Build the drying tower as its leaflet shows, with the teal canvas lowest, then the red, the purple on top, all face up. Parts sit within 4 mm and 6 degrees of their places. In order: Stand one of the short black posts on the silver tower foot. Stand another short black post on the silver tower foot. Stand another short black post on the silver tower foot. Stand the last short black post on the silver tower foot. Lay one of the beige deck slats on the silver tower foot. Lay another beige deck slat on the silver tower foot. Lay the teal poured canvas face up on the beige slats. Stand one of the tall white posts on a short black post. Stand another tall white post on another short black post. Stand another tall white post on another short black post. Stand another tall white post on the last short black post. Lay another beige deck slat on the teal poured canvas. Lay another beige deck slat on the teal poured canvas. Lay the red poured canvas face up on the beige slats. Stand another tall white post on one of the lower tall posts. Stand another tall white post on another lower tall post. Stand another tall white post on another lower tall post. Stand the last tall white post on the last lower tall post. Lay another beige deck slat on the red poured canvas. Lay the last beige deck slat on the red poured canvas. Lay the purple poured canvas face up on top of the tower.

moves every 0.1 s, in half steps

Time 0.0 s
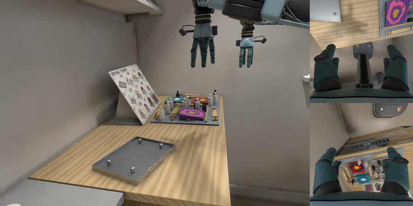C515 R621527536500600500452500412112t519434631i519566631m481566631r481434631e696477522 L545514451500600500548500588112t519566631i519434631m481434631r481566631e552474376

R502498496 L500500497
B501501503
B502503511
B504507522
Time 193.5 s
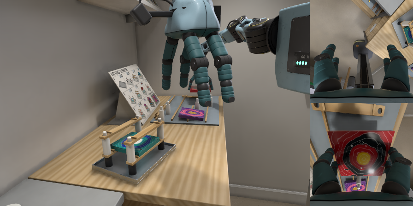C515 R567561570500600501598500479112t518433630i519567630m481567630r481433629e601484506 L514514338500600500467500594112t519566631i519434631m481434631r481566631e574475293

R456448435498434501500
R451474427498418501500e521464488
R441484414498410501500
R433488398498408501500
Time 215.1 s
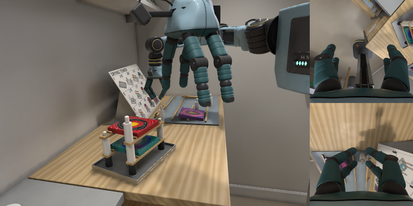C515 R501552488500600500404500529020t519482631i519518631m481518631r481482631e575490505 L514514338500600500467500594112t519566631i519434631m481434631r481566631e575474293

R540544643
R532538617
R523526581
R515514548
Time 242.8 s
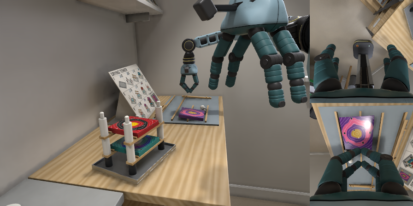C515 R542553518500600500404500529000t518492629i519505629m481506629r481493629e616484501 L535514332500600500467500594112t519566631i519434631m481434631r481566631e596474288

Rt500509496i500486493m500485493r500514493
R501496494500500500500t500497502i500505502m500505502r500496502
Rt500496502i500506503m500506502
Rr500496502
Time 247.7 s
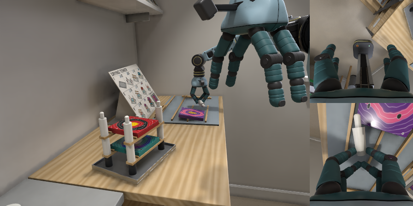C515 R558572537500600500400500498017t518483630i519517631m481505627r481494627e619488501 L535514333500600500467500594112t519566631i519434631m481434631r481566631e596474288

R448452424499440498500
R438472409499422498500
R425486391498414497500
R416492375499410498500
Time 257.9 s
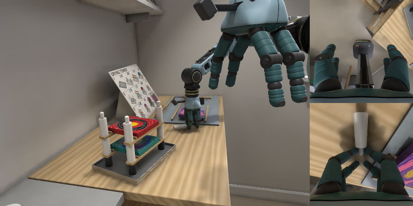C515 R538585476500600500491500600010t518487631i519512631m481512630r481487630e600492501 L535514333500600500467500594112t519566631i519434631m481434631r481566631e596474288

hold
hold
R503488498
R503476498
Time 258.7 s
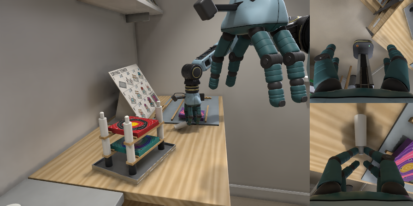C515 R538580476500600500491500600010t518487631i519512632m481512631r481488631e602490501 L535514333500600500467500594112t519566631i519434631m481434631r481566631e596474288

R502462499e514500502
R503462500e517502503
R502462499
R502464499
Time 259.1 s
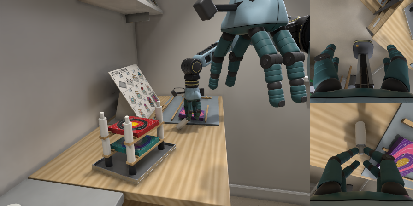C515 R538574476500600500491500600010t518487631i519512632m481512631r481488631e605490501 L535514333500600500467500594112t519566631i519434631m481434631r481566631e596474288

R502472499
hold
hold
hold
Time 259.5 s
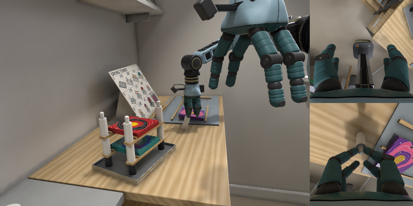C515 R538571476500600500491500600009t518487631i519512632m481512631r481488631e606490501 L535514333500600500467500594112t519566631i519434631m481434631r481566631e596474288

hold
Rt500503499i500496498m500498499r500502499
Rt500507498i500490496m500492497r500508497
Rt500511495i500483492m500485493r500514493
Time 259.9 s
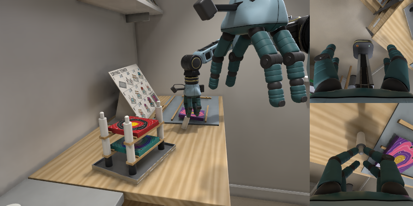C515 R538571476500600500491500600008t518488631i519512631m481510630r481490630e606490501 L535514333500600500467500594112t519566631i519434631m481434631r481566631e596474288

Rt500512494i500480490m500484492r500516492
Rt500512495r500512494
hold
hold
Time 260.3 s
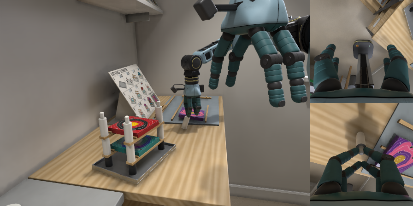C515 R538571476500600500491500600006t518489630i519511631m481506628r481494628e606490501 L535514333500600500467500594112t519566631i519434631m481434631r481566631e596474288

R499476496
R493454493
R474432484501492502500
R455422475504482502500
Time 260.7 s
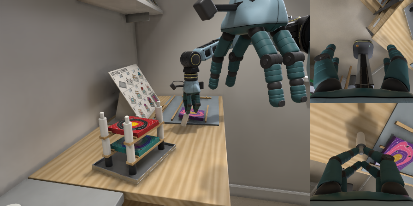C515 R537567476500600500491500600006t518489630i519511631m481506628r481494628e606490501 L535514333500600500467500594112t519566631i519434631m481434631r481566631e596474288

R444430469508462501500
R441442468512444499500
R432448463516432498500
R423446457518426497500
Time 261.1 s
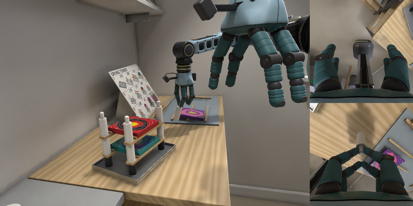C515 R528556471500600505467495594006t518489630i519511631m481506628r481494628e597492500 L535514333500600500467500594112t519566631i519434631m481434631r481566631e596474288

R415442453518422494500
R411440450518422494500
R414440451519422492500
R418438453519422492500
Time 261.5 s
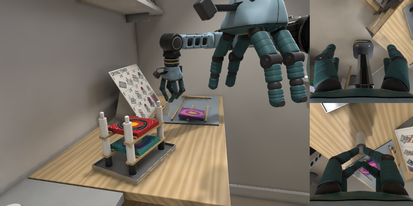C515 R514548464499599514432489573006t518489630i519511631m481506628r481494628e582495494 L535514333500600500467500594112t519566631i519434631m481434631r481566631e596474288

R424438456519422489500e408506443
R431440461519422489500e413498439
R438444465520424486500e424492441
R446450469521424485500
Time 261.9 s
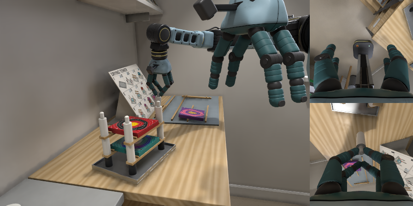C515 R503539459498597522408489539006t518489630i519511631m481506628r481494628e569496486 L535514333500600500467500594112t519566631i519434631m481434631r481566631e596474288

R452456470520424483500
R452466470519428482500
R432474463514444485500
R412484452510464490500
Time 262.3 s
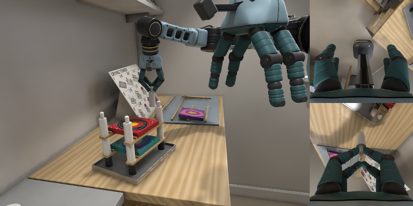C515 R494533454497595531400497502006t518489630i519511631m481506628r481494628e560494477 L535514333500600500467500594112t519566631i519434631m481434631r481566631e596474288

R409496452
R423506457
R451508473
R477506485
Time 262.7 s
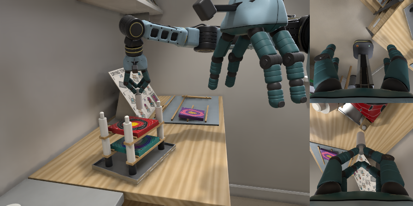C515 R481534448498595533400500494006t518489630i519511631m481506628r481494628e551493463 L535514332500600500467500594112t519566631i519434631m481434631r481566631e596474288

R494502495
hold
hold
hold
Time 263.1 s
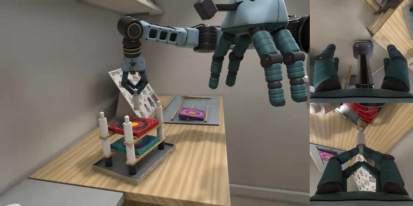C515 R480534447497594533400499494006t518489630i519511631m481506628r481494628e551494462 L535514333500600500467500594112t519566631i519434631m481434631r481566631e596474288

hold
R504500495501500502500
R503502490502500503500
R504504488
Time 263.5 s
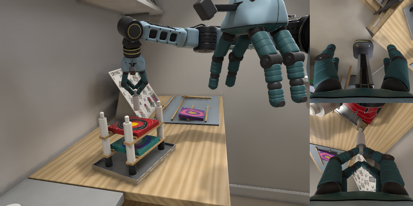C515 R480534447496594533400498494006t518489630i519511631m481506628r481494628e551494462 L535514333500600500467500594112t519566631i519434631m481434631r481566631e596474288

R504504485502500503500
R502506486
R504508488504500502500
R503510490
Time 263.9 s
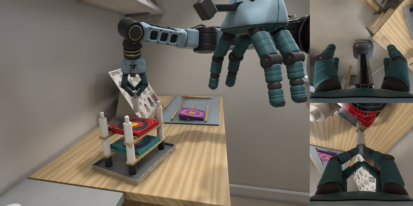C515 R480535445495594534400497494006t518489630i519511631m481506628r481494628e550494462 L535514333500600500467500594112t519566631i519434631m481434631r481566631e596474288

R503512493
R504512495
R503514498
R504514499
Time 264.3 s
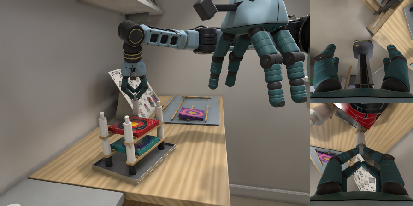C515 R480538444495593535400497494006t518489630i519511631m481506628r481494628e550495461 L535514333500600500467500594112t519566631i519434631m481434631r481566631e596474288

R504514499
R504512499
R503512498
R503512498
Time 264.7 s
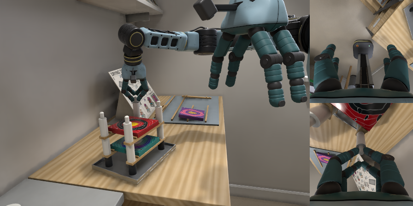C515 R480540444495593535400497494006t518489630i519511631m481506628r481494628e550496461 L535514333500600500467500594112t519566631i519434631m481434631r481566631e596474288

R503512498
R504510499
hold
R503502500
